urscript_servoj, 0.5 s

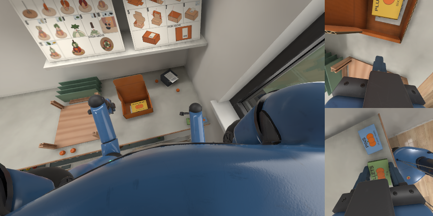R joints 14 -16 113 -12 -97 86, 320 -325 15, -4 -20 -98, -98 20 0, 56. L joints 6 5 111 1 -101 -92, 505 255 122, 26 1 -97, -97 -5 -26, 0. Torso joints 724. Base. Camera 91 -15 830, 44 -11 -89, -23 -97 0
servoj([0.2523, -0.2727, 1.9741, -0.2094, -1.6902, 1.4937]) # right
rq_move(103) # right
servoj([0.1001, 0.0875, 1.9407, 0.0143, -1.7690, -1.6125]) # left
rq_move(255) # left
set_torso([0.724])
set_base([0.000, 0.000, 0.0000])

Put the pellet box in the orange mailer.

servoj([0.2403, -0.2665, 2.0343, -0.1807, -1.7578, 1.4887]) # right
rq_move(117) # right
